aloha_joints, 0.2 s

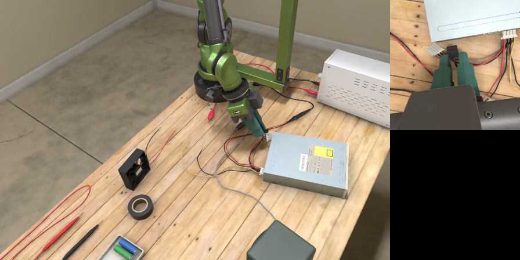R joints -15 10 26 140 35 34 -116, 173 252 832, -13 41 -90, 95 33 1, 12. Camera 704 532 1444, -51 -49 -71, -61 79 -11
[-0.253, 0.167, 0.449, 2.440, 0.603, 0.586, -2.022, 0.12]

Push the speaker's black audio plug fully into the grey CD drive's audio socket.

[-0.374, 0.185, 0.406, 2.409, 0.390, 0.544, -1.774, 0.00]
